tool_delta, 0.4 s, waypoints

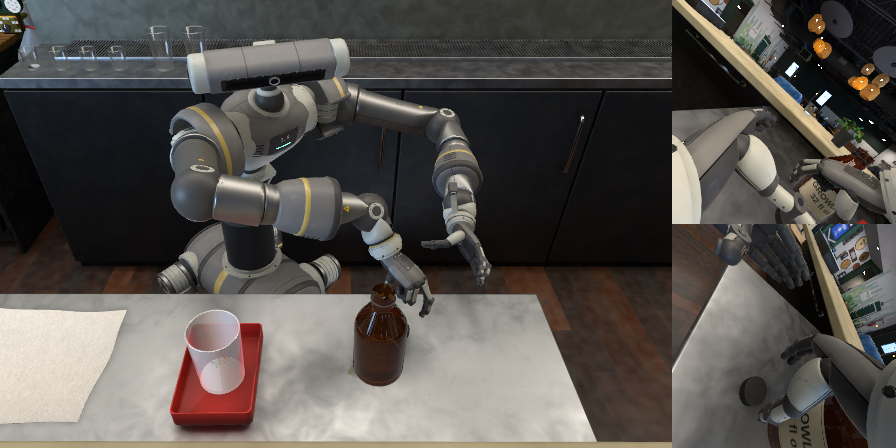R 136 760 707, -9 98 -19, 88 -1 -48, 68, tips 13 -1 104, 20 80 105, 5 80 105, -8 34 56, -18 33 50. L 226 702 764, -70 9 -70, -71 1 71, 81, tips 13 28 92, 18 -106 93, 3 -107 94, -11 -107 91, -25 -102 73. Camera 838, 0 62 78, 100 0 0

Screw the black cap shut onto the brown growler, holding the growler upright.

R501498550500501499480t500517501i500492501m500491500r500500499l500500498 L500500500t500500500i500499500m500501501r500500500l500500500
